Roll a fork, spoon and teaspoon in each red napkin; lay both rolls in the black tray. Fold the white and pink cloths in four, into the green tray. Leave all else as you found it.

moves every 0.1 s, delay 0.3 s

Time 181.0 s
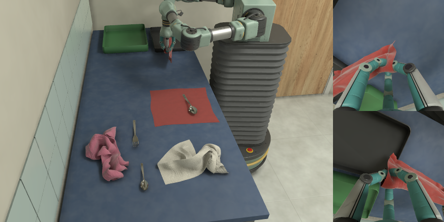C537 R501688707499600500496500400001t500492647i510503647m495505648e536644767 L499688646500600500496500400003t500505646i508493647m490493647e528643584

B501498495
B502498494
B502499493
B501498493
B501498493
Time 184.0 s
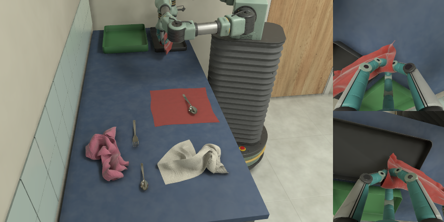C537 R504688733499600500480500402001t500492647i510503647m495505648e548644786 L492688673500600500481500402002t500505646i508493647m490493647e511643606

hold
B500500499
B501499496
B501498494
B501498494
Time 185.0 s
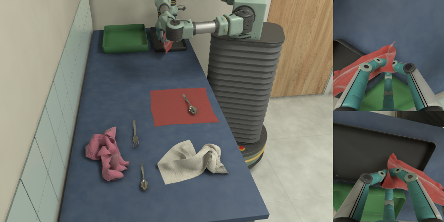C537 R505688737499600500478500403001t500492647i510503647m495505648e550644789 L492688677500600500478500402002t500505646i508493647m490493647e509643610

hold
R497499505500499500500 L500499504500499500500
R493499511500497500500 L499499510500497500500
R489499516500496500500 L498499514500496500500
R488499517500495500500 L497499515500495500500
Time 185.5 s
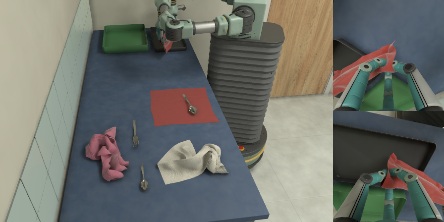C537 R505688737499600500477500403001t500492647i510503647m495505648e551644790 L492688678500600500478500402002t500505646i508493647m490493647e509643611

R487499518500495500500 L497499516500495500500
R486498519500495500500 L497498517500495500500
R485498522500495501500 L497498519500495501500
R483498524500494501500 L496499521500494501500
R481499526500493501500 L495499524500493501500
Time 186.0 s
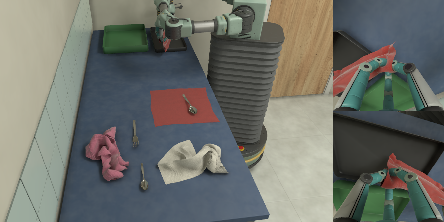C537 R500688744500600500483500401001t500492647i510503647m495505648e552642791 L490688684500600500484500401002t500505646i508493647m490493647e508644617

R480499527500493500500 L495499526500493500500
R478499528501492500500 L495499527500492500500
R477499529501492500500 L494499529500492500500
R476498530501491501500 L494499530501491500500
R476499531500491501500 L494499531501491501500e504496534
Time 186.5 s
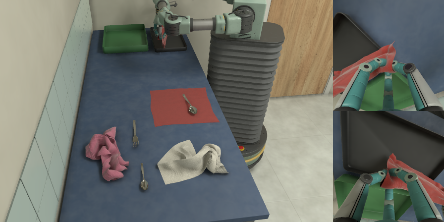C537 R492688755499600499493499400001t500492647i510503647m495505648e552640792 L488688694500600500494500400002t500505646i508493647m490493647e507643628

R476500530500491501500 L494500530501491501500
R478502528500492500500 L494502528500492501500
R485511519 L497511520500495500500i460526457
R493519510501497501500 L500520511500497500500
R505522503 L507522504
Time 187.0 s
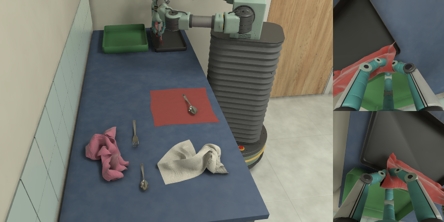C537 R480689770499600499507499400001t500492647i510503647m495505648e549637788 L485689709500600500508500400002t500505646i508493647m490493647e509642643

R514518502 L515519502
R522512502 L522512502
R526508502500500500500 L525509501
R525507502 L524506501
R522507502 L522507501
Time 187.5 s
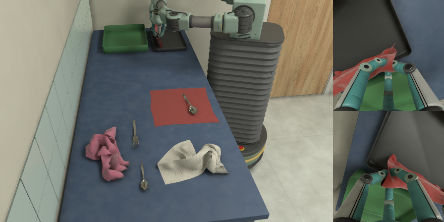C537 R478698776499600500512500401001t500492647i510503647m495505648e550642789 L486698715500600500513500401002t500505646i508493647m490493647e510648649

R519507501 L519508501
R518508500 L517508501
R516508501 L516508500
R515506501 L515507500
R510503500 L510504499
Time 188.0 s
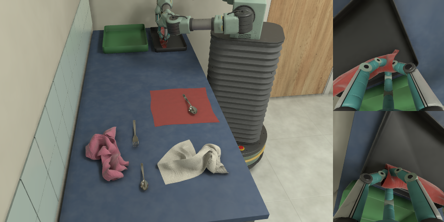C537 R488701777499600500512500401001t500492647i510503647m495505648e557644797 L496701716500600500513500401002t500505646i508493647m490493647e510652648

L505501499
hold
hold
hold
hold
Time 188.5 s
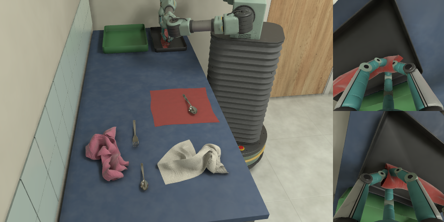C537 R493704778499600499512500401001t500492647i510503647m495505648e561647800 L501704717500600500513500401002t500505646i508493647m490493647e511655648

R506499500 L506499499
R510499500 L510499500
R515499501 L515499500
R517499501 L517499501
R520499502 L520500501
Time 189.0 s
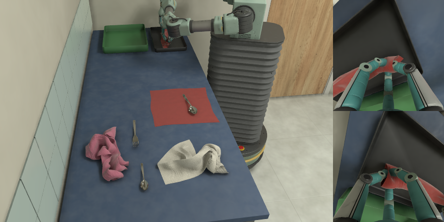C537 R494705778499600499512500401001t500492647i510503647m495505648e561647801 L501705717500600500513500401002t500505646i508493647m490493647e511655648

R522500502 L522500502
R524500502 L524500502
R525501502 L524500502
R520504501 L520504501
R514508501 L514509500
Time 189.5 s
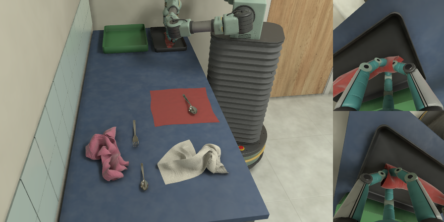C537 R502705779499600500512500401001t500492647i510503647m495505648e567647806 L510705718500600500513500401002t500505646i508493647m490493647e511656648

R504511499 L505512499
R498512498 L497513498
R494511497 L493511498
R494509497 L493510498
R496505498
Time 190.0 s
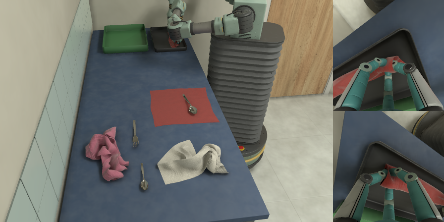C537 R508709780499600499512500401001t500492647i510503647m495505648e573650810 L516709719500600500513500401002t500505646i508493647m490493647e512660650

Lt500467473
hold
hold
hold
R500499499501500498500 L500500498500500498500
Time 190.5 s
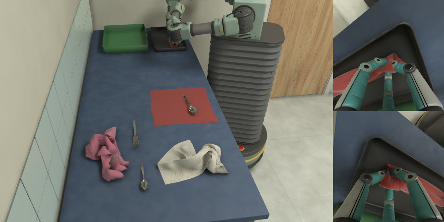C537 R506712779499600499512499401001t500492647i510503647m495505648e571652808 L514712719500600500513500401002t500505646i508493647m490493647e513662649

R499499499501500497500 L499500498501500497500
R498499498501500495500 L498500498501500495500
R498498498501500495500 L498500498501500494500
R498498499501500493500 L498499499501500493500
R498498499501500493500 L498499499501500493500
R497498498501500491500 L497499498501500492500
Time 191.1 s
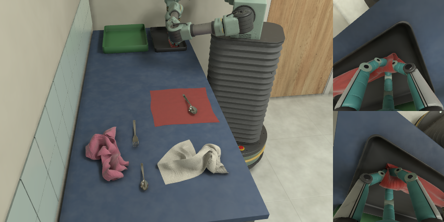C537 R506712779504600500512500401001t500492647i510503647m495505648e569651807 L513712719504600501513501401002t500505646i508493647m490493647e513663649

R497498498502499491500 L497498498501500491500
R496498498502499490500 L496498498501500490500
R497498498502500490500 L497498498501500490500
R497498498502500490500 L497498498502500490500
R497497499502500490500 L497498498502500490500
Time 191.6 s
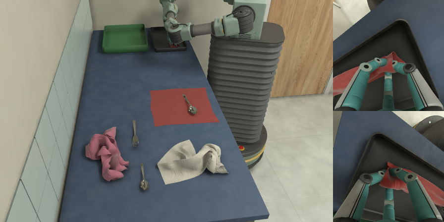C537 R504712779519598502513500401001t500492647i510503647m495505648e560648800 L512712719519598503513500401002t500505646i508493647m490493647e513663648

R497498498501500491500 L497498498501500491500
R497497498501500492500 L498498499501500492500
R498498498501500493500 L498498499501500493500
R499498499502500493500 L498498498501500493500
R499498499501500494500 L499498498501500494500
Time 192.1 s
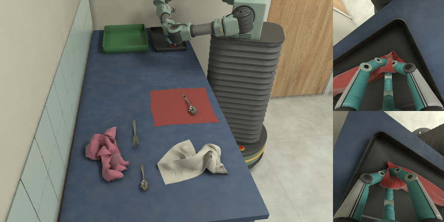C537 R503711779532595504512500401001t500492647i510503647m495505648e553645793 L511711718532595504513500401002t500505646i508493647m490493647e513664649

R499498498501500495500 L499498498501500495500
R500498498
hold
hold
hold
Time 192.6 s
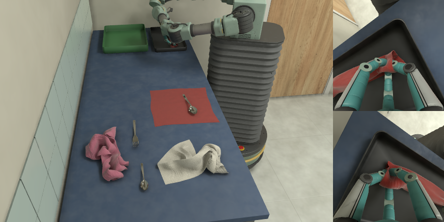C537 R502711778542591505512500401001t500492647i510503647m495505648e547644785 L510711718542591506513500401002t500505646i508493647m490493647e513663650

hold
hold
L501499498
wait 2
R502497499t500530476i462481464m538476459 L501498498t500471477i464523463m536522465
Rt500510490i481492485m517488482 L501497498t500492491i483512484m518511485
R502496499t500485499i508507498m488505497 L501496498t500518499i510497497m492496498
R501496499t500476500i519514500m477512499 L501496499t500526501i520490500m482489501
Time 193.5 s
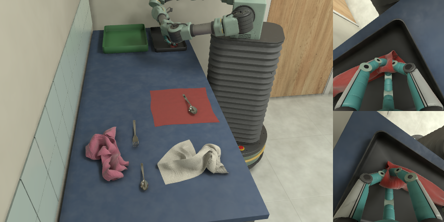C537 R502711778542591505512500401001t500492647i510503647m495505648e547644784 L510711718542591506513500401002t500505646i508493647m490493647e513663650

R501495499t500473502i522516502m474515501 L501496499t500529502i524487502m479487502
Rt500486501i515510502m483510501 L502496499t500515501i516491502m486491502
R502495498t500497500i505504500m494504500 L502496499t500504500i505497500m495497500
Ri500500501 L502495499
R502495499i499499500m501499500 L501495498
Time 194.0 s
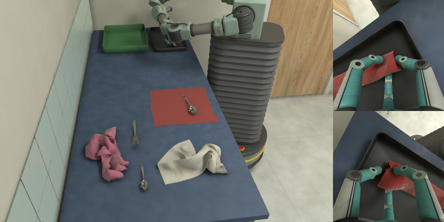C537 R502710779542591505512500401040t500470646i524513646m477513646e547643784 L510710718542591506513500401040t500529647i524486646m476486646e513662650

R502496499 L501496498t500499500
R502496499 L501497498
R502496498 L501497499
L501497499
L501497499
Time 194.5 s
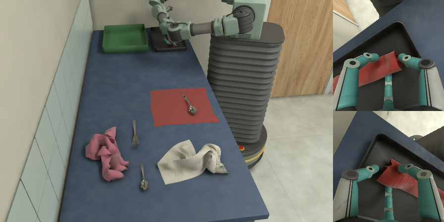C537 R502709779542591505512500401050t500467647i529516647m471517646e547643785 L510709718542591506513500401051t500534647i529483646m471483646e513662650

R501498499
hold
hold
hold
R501495499500500501500 L499490498500500502500
